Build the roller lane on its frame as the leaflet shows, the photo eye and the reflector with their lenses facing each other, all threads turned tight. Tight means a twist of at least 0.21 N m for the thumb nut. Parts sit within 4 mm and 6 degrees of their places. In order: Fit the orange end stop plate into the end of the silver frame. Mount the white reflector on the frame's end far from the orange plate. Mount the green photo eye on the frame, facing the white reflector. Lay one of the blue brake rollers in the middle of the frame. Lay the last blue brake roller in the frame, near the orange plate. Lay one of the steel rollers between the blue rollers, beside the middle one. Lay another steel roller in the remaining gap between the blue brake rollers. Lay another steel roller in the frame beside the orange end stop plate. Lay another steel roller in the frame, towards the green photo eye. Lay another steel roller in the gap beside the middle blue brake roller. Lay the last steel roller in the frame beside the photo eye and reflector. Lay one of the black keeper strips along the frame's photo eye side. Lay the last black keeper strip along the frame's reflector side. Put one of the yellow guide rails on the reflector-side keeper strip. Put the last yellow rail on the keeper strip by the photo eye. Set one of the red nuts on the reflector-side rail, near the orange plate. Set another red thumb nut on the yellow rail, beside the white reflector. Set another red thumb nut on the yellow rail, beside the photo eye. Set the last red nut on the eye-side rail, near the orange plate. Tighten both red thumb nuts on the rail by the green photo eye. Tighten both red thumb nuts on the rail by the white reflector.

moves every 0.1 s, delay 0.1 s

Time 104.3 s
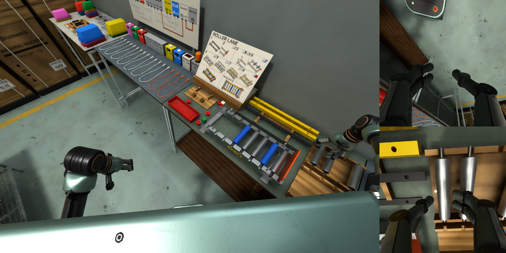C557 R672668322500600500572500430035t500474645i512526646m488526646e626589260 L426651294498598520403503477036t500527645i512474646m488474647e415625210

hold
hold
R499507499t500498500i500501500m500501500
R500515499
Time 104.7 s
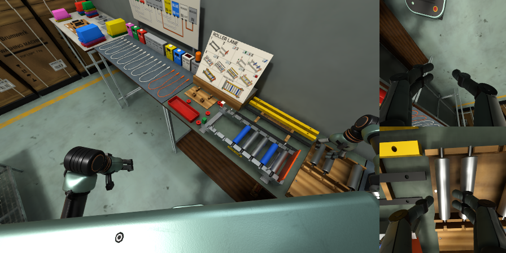C557 R672668322500600500572500430035t500474645i512526646m488526646e626589260 L426651294498598521403503477036t500527645i512474646m488474647e415625210

R499519499
R499515499
R499509499
R499502499
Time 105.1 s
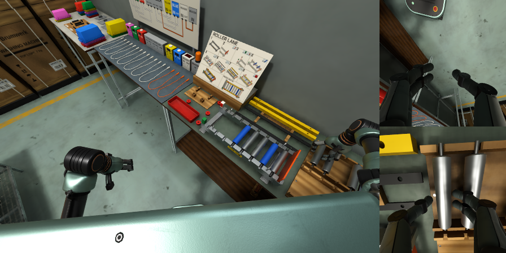C557 R672675322499600500572500430038t500472645i512527646m488526646e622592264 L426651294498598520403503477036t500527645i512474646m488474647e415625210

Rm500501500
hold
hold
hold
Rt500505500i500496500m500496500
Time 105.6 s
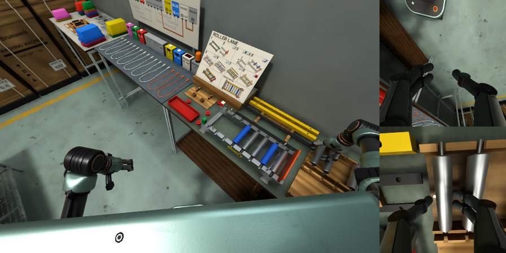C557 R672676322500600500572500430037t500472645i512526646m488526646e622593265 L427651294498598520403503477036t500527645i512474646m488474647e415625210

hold
Ri500496500m500496500
Rt500505500i500501500m500495500
Rt500502500m500501500
